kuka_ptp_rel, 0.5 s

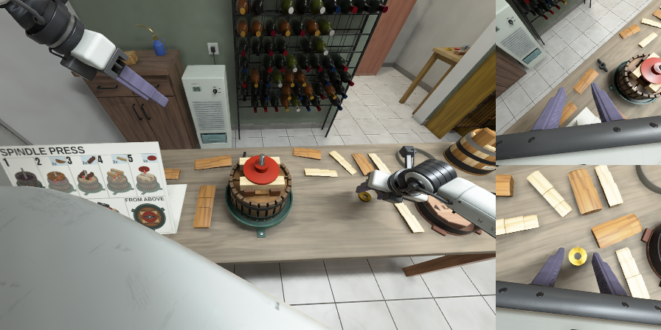R joints 66 38 -83 83 -127 62 49, 616 -219 39, 43 2 -90, 4 -100 0, 58. L joints 109 97 -79 122 -86 86 18, 412 422 350, 52 -8 -85, -14 -99 0, 54. Torso joints 390. Base. Camera 140 33 575, 58 27 -76, 43 -91 0

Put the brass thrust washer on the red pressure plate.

R: PTP_REL {A1 -1.58, A2 -1.75, A3 -0.41, A4 -3.66, A5 -0.85, A6 -2.52, A7 -0.77}
